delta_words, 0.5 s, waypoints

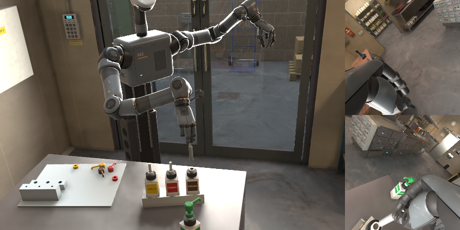R 21 725 1273, 0 100 -4, 11 -4 -99, 1, tips 17 37 123, 24 55 124, 6 53 125, -14 42 57. L 465 527 1893, 0 100 0, -87 0 49, 5, tips 17 -36 124, 24 -57 125, 6 -57 125, -13 -40 67. Base. Camera 1906, -3 43 90, 100 7 0

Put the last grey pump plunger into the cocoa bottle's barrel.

R right 1 down 6 near 1 ccw 1 close 1t501513496i500494498m500491494r500500500 L left 1 up 1 tipaway 0 open 1t500500500i500500500m500500500r500500500 B500500500
